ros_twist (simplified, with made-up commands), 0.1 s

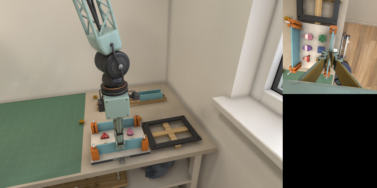R 623 -134 869, -1 0 -100, -59 -81 0, 5. Base. Camera 263 -578 1404, 65 58 -48, 66 -75 -3

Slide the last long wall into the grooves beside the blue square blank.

twist: {linear: {x: 0.001, y: 0.000, z: -0.039}, angular: {x: 0.00, y: 0.00, z: 0.00}}
gripper: {position: 0.000}
cmd_vel: {linear: {x: 0.000, y: 0.000}, angular: {z: 0.00}}
